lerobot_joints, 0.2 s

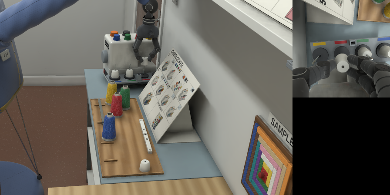R joints 126 -2 -117 81 -68 40 -21, 781 180 169, -1 -1 -100, -97 -22 1, 22, tips 0 -22 176, 15 22 178, -15 22 178. Torso joints 469. Base. Camera 786 -1751 905, 1 90 -45, 100 3 8
{"j1.pos": 125.9, "j2.pos": -2.2, "j3.pos": -117.2, "j4.pos": 80.8, "j5.pos": -68.2, "j6.pos": 40.2, "j7.pos": -21.2, "grip.pos": 14, "thumb_x.pos": 0.0, "thumb_y.pos": -22.0, "thumb_z.pos": 176.1, "index_x.pos": 15.2, "index_y.pos": 22.0, "index_z.pos": 177.7, "middle_x.pos": -15.2, "middle_y.pos": 22.1, "middle_z.pos": 177.9, "t1.pos": 468.9, "forward.pos": 0.0, "left.pos": 0.0, "turn_left.pos": 0.0}

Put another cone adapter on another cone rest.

{"j1.pos": 124.5, "j2.pos": -2.0, "j3.pos": -117.3, "j4.pos": 81.5, "j5.pos": -67.6, "j6.pos": 38.6, "j7.pos": -20.5, "grip.pos": 4, "thumb_x.pos": 0.0, "thumb_y.pos": -16.3, "thumb_z.pos": 174.3, "index_x.pos": 15.2, "index_y.pos": 18.3, "index_z.pos": 176.7, "middle_x.pos": -15.2, "middle_y.pos": 17.9, "middle_z.pos": 176.7, "t1.pos": 468.8, "forward.pos": -0.1, "left.pos": 0.0, "turn_left.pos": 0.0}
